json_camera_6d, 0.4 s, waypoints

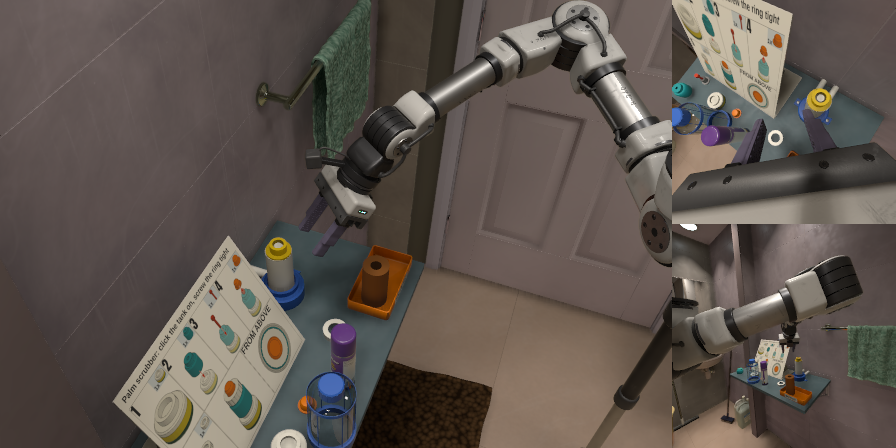R -38 22 1124, -54 73 42, -40 -66 64, 52. Camera 1037, 0 -70 -72
{"arm": {"position": [-0.038, 0.022, 1.124], "rotation": [-0.744, -0.173, -0.645, -0.397, -0.663, 0.635], "gripper": 0.052}}

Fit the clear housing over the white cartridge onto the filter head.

{"arm": {"position": [-0.016, 0.081, 1.063], "rotation": [-0.530, 0.255, -0.809, -0.817, -0.410, 0.406], "gripper": 0.052}}
